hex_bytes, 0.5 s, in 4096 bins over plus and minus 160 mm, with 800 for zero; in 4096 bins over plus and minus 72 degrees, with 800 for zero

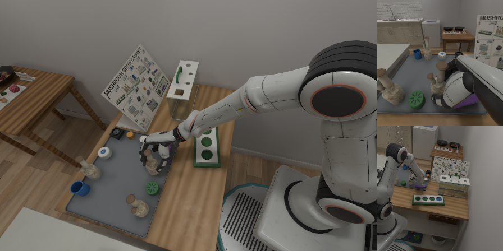R -187 706 283, -29 82 -50, -86 0 51, 46, tips 21 31 177, 34 97 178, 9 99 178, -14 58 82, -30 58 74. Base. Camera 791, -3 82 57, 100 4 0

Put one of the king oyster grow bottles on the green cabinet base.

6554F94D07BE7F9859C608008008008008008008008008008068157F07FA80B7F1800800800
